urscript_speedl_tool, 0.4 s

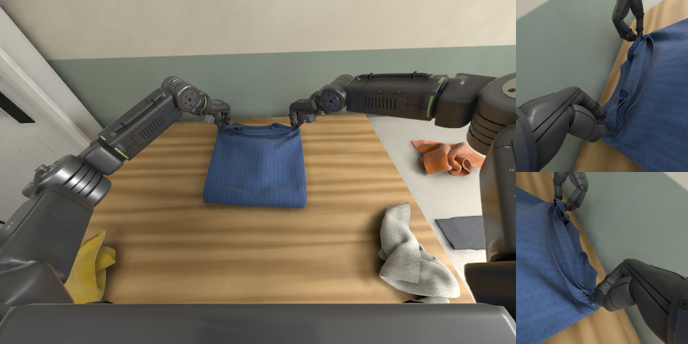R 125 456 516, -3 100 5, -60 -6 80, 0, tips 14 30 105, 18 42 105, 7 43 106, -11 39 103, -23 40 92. L -112 456 513, 4 100 5, -62 7 -78, 0, tips 13 -30 104, 19 -42 106, 4 -42 105, -11 -38 102, -23 -40 92. Base. Head 0 54. Camera 639, 0 82 58, 100 0 0

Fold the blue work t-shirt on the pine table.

speedl(in_tool([-0.023, 0.036, 0.027, 0.24, 0.00, -0.16]), a=5) # right
rq_move(253) # right
set_thumb([0.000, 0.000, 0.000]) # right
set_index([0.000, 0.000, 0.000]) # right
set_middle([0.000, 0.000, 0.000]) # right
set_ring([0.000, 0.000, 0.000]) # right
set_little([0.000, 0.000, 0.000]) # right
speedl(in_tool([-0.019, -0.030, 0.029, -0.25, 0.00, 0.17]), a=5) # left
rq_move(255) # left
set_thumb([0.000, 0.000, 0.000]) # left
set_index([0.000, 0.000, 0.000]) # left
set_middle([0.000, 0.000, 0.000]) # left
set_ring([0.000, 0.000, 0.000]) # left
set_little([0.000, 0.000, 0.000]) # left
set_base([0.000, 0.000, 0.000])
set_head([0.00, 0.00])
